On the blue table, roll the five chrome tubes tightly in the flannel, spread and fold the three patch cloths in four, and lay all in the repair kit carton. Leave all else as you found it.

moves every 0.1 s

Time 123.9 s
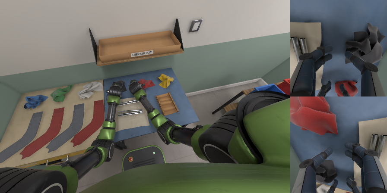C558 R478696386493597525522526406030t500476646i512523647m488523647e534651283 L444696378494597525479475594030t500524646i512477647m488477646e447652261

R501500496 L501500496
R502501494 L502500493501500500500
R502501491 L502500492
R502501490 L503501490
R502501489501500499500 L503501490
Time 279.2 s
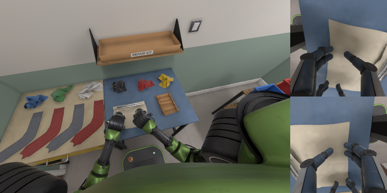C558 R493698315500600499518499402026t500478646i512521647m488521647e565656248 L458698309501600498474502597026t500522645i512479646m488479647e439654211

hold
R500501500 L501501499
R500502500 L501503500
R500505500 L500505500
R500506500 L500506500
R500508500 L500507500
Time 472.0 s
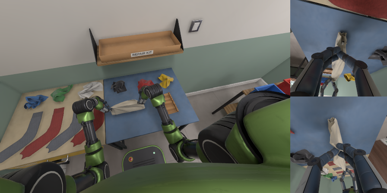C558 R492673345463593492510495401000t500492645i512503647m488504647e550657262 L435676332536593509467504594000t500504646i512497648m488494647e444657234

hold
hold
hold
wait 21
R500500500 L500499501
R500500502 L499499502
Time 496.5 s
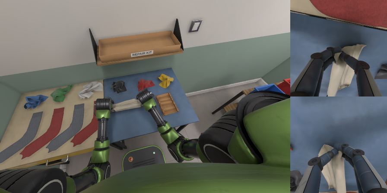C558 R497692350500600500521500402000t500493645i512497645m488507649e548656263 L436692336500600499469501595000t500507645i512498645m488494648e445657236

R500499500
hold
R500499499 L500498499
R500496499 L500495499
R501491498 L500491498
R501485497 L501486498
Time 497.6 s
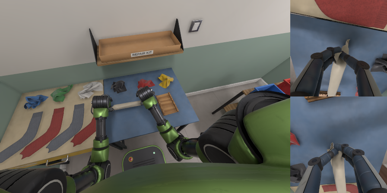C558 R497680348500600500521500402000t500493645i512497645m488507649e547656265 L437680334500600500469500595000t500507645i512498645m488494648e445657237

R502473494 L502474494
R502474493 L502474493
R501475493 L502475493
R502477494 L501477494
R502481495 L501481495
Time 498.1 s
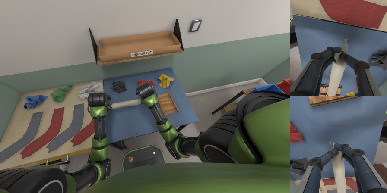C558 R498671346500600500521500402000t500493645i512497645m488507649e546656267 L437671332500600500469500595000t500507645i512498645m488494648e445656240

R501486496 L501486496
R501492497 L501491497
hold
hold
hold
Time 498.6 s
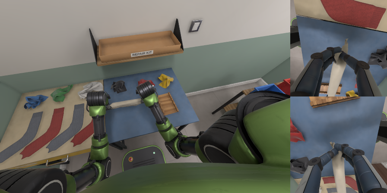C558 R498667345500600500521500402000t500493645i512497645m488507649e545656268 L437667331500600499469501595000t500507645i512498645m488494648e445656241

hold
R500499499
hold
hold
hold
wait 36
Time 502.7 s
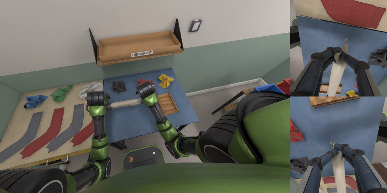C558 R498667345500600500521500402000t500493645i512497645m488507649e545656268 L437667331500600499469501595000t500507645i512498645m488494648e445656241

hold
hold
hold
hold
hold
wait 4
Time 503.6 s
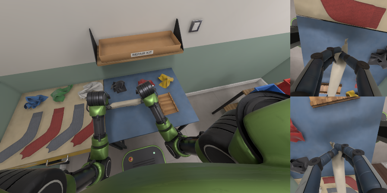C558 R498667345500600500521500402000t500493645i512497645m488507649e545656268 L437667331500600499469501595000t500507645i512498645m488494648e445656241

hold
L500500498
R502501496 L501502495
R502504492 L502504492
R504509486 L504508487
R504514482 L505513483
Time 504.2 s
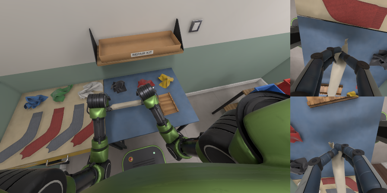C558 R499669342500600500521500402000t500493645i512497645m488507649e546656265 L438669328500600499469501595000t500507645i512498645m488494648e445656238

R505519483 L504519482
R503523487 L503524486
R501525498 L500525498
R498524510 L498524510
R496521519 L495521520
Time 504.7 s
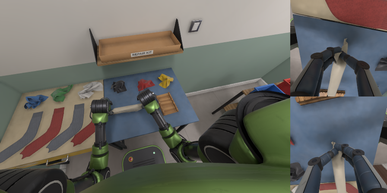C558 R499679342500600500521500402000t500493645i512497645m488507649e550657260 L438679327500600499469501595000t500507645i512498645m488494648e445657231

R494518524 L494519524
R494516525 L494516525
R494515525 L494514525
R494514525 L494513525
R494513526 L493513526
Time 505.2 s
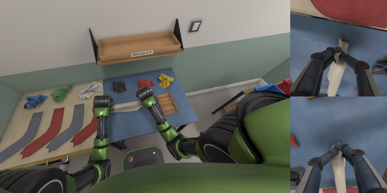C558 R496687352500600500521500402000t500493645i512497645m488507649e546656266 L436687338501600499469501595000t500507645i512498645m488494648e445656239

R494512527 L493513526
R494512527 L493513527
R494512527 L494513527
R494513526 L494513526
R494513527 L494512526
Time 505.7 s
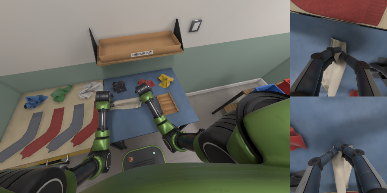C558 R494692363500600500522500402000t500493645i512497645m488507649e542655274 L433693349501600499469501595000t500507645i512498645m488494648e444655249

R494512526 L493512526
R494511525 L494512525
R494510523 L494511523
R496508519 L496508518
R497506514 L497506513
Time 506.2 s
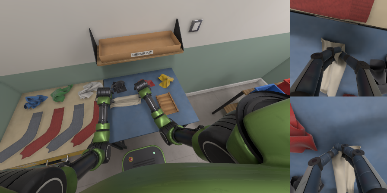C558 R491698375500600500521500402000t500493645i512497645m488507649e538652282 L430698360501600499469501595000t500507645i512498645m488494648e443653258

R499503507 L499503507
hold
L500499500501500501500
hold
hold
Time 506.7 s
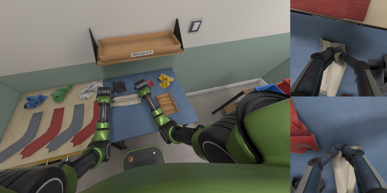C558 R491699376500600500521500402000t500493645i512497645m488507649e537651284 L430699362500600500469500595000t500507645i512498645m488494648e443652260

hold
R500500500 L500500500
R500501500 L500501500
R500502500 L500502500
R500503501 L500503500
R500503501 L499503501
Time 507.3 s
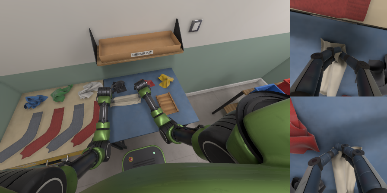C558 R491699377500600500521500402000t500493645i512497645m488507649e537651284 L430700362500600500469500595000t500507645i512498645m488494648e443652260

R500503501 L499503501
R500503500 L499503501
hold
hold
hold
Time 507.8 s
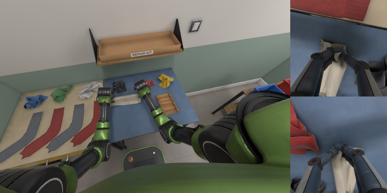C558 R491701377500600500521500402000t500493645i512497645m488507649e537651284 L430701363500600500469500595000t500507645i512498645m488494648e443652260

L500500499
R501500500i500487492m500475487 Li500515491
Rt500516491i500495496m500484491 Lt500484491i500508495m500515492
Rt500498497i500511500m500501496 Lt500501497i500493499m500498496
R500500499t500486500i500522502m500513498 Lt500514500i500484501m500487498
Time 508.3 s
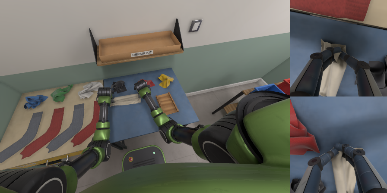C558 R491701377500600500521500402000t500493645i512499645m488507648e537651285 L430701363500600500469500595000t500507645i512498645m488493648e443652260

Rt500483501m500514499 Lt500516501i500481502m500485499
Rt500484502i500516502m500515500 Lt500516502i500483502m500485500
Rt500493501m500507500 Lt500506501i500492501m500493501
Rt500499500m500501500 Li500498500m500499500
Ri500501500 Lt500499500
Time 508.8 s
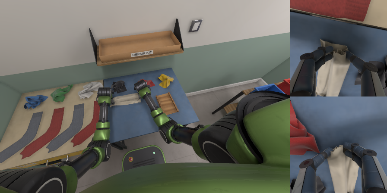C558 R491701377500600500521500402028t500477646i512521647m488522646e537651284 L430701363500600500469500595028t500523646i512478647m488477647e443652260

Rt500503500i500498500 Lt500497499i500502499
Rt500506498i500494499m500497499 Lt500494498i500505499m500504499
Rt500506498m500496499 Lt500494498i500505499
Rt500504499 Lt500496499
Rt500501500m500499500 Lt500499500
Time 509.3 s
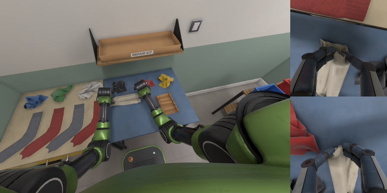C558 R491701377500600500521500402017t500483644i512516646m488518646e537651284 L430701363500600500469500595017t500517644i512483646m488482646e443652260

Rt500499501
Lt500501501i500499501m500500501
Ri500501501 Lt500501501m500499501
Lt500501501
Rt500499501
Li500501500
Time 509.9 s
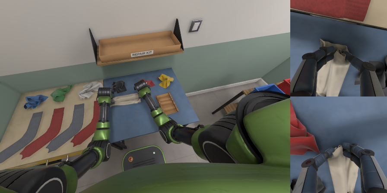C558 R491701377500600500521500402019t500481645i512517647m488518646e537651284 L430701363500600500469500595020t500519645i512482647m488481647e443652260

R501499499m500501501
R501495499i500499500 L501496499
R502491499m500500501 L500491499
R502485499t500501500m500499500 L500485498
R502480498t500497500i500505500m500502500 L499480497t500503500i500496500m500498500
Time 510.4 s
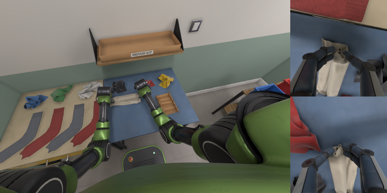C558 R491698377500600500521500402019t500481646i512516647m488519647e537651284 L429698363500600500469500595019t500519645i512483646m488481647e443652260

R501477493 L500477493
R501477488 L500477489t500503500
R500481482 L501481484
R500485480 L501485482
R500490482 L502490484
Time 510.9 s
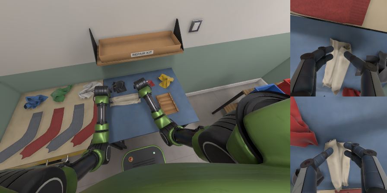C558 R491689371500600500521500402026t500478646i512521647m488521647e538652281 L430690357500600500469500595025t500522645i512479646m488479647e443653257

R500494486 L501493487
R499496492
R500499495
R500499498
hold
L501499499
